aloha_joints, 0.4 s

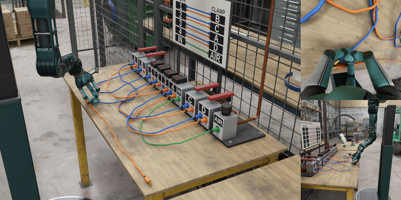R joints -62 -10 91 -20 -51 163, 297 180 839, 40 -36 -84, -27 -93 27, 4, tips 0 -8 152, -9 -5 134, -10 6 152. Torso joints 837. Base. Camera -117 -1374 1605, 37 82 -44, 91 -42 -2
[-1.076, -0.182, 1.592, -0.352, -0.887, 2.837, 0.02, 0.000, -0.008, 0.152, -0.009, -0.005, 0.134, -0.010, 0.006, 0.152, 0.837, 0.000, 0.000, 0.000]

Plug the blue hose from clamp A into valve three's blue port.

[-1.069, -0.171, 1.603, -0.324, -0.946, 2.789, 0.00, 0.000, 0.008, 0.142, -0.007, -0.004, 0.139, 0.006, -0.004, 0.141, 0.836, 0.000, 0.000, 0.000]
